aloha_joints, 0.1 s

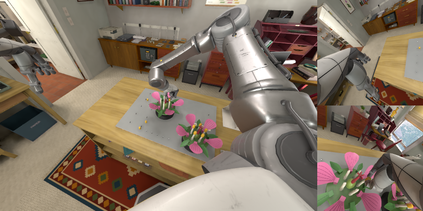R joints 99 56 -118 96 -99 83 -35, 582 -327 190, 0 -1 -100, 7 -100 1, 2, tips 16 36 134, 17 61 135, 7 49 68, -11 46 60. L joints 79 66 -45 129 74 -99 76, 587 193 483, 0 0 -100, -100 0 0, 104, tips 9 10 133, 25 -112 135, 6 -113 135, -11 -113 131. Torso joints 836. Base. Head -25 47. Camera 129 -33 694, 62 -29 -73, -42 -91 0
[1.372, 1.143, -0.779, 2.254, 1.283, -1.732, 1.324, 1.00, 0.009, 0.010, 0.133, 0.025, -0.112, 0.135, 0.006, -0.113, 0.135, -0.011, -0.113, 0.131, 1.731, 0.976, -2.059, 1.681, -1.723, 1.444, -0.615, 0.02, 0.016, 0.036, 0.134, 0.017, 0.061, 0.135, 0.007, 0.049, 0.068, -0.011, 0.046, 0.060, 0.836, 0.000, 0.000, 0.000, -0.432, 0.818]

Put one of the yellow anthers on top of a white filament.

[1.372, 1.143, -0.779, 2.254, 1.283, -1.732, 1.324, 1.00, 0.009, 0.010, 0.133, 0.025, -0.112, 0.135, 0.006, -0.113, 0.135, -0.011, -0.113, 0.131, 1.727, 0.981, -2.061, 1.675, -1.728, 1.439, -0.623, 0.00, 0.019, 0.064, 0.121, 0.023, 0.033, 0.121, 0.007, 0.049, 0.068, -0.011, 0.046, 0.060, 0.836, 0.000, 0.000, 0.000, -0.433, 0.818]
